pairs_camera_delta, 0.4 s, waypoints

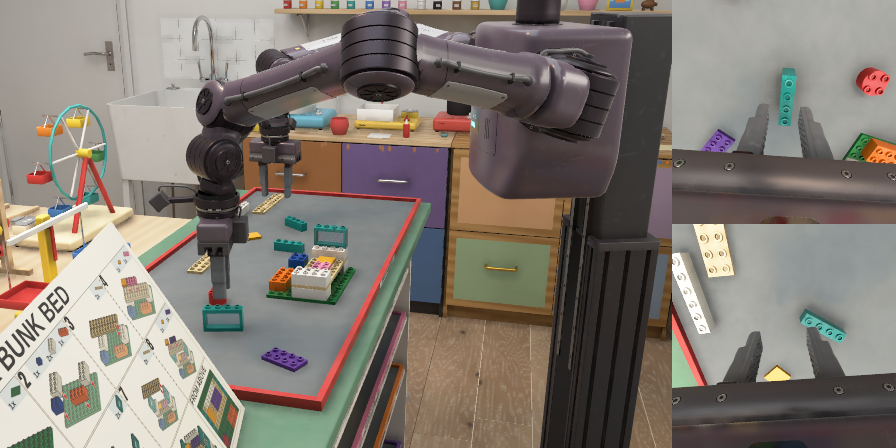R -138 -75 1628, 0 95 32, 97 8 -25, 44. L -181 98 1112, 0 95 32, -1 -32 95, 29. Base. Camera 530, 0 -95 -32

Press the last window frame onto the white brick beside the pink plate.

R: position x=+0 y=+0 z=-1 | L: position x=-1 y=+15 z=+7 | base forward=+0 left=+0 turn_left=+0.0
